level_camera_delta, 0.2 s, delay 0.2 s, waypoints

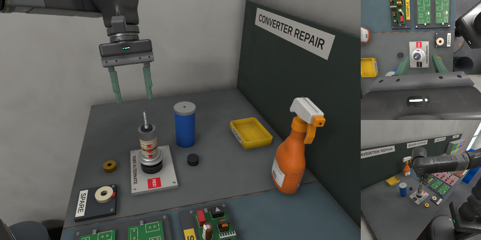R -116 263 490, 9 92 -37, -97 0 -25, 59. Base. Camera 1434, -2 56 83, 100 4 0

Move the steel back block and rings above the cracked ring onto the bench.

R518559499499501499500 B499500500
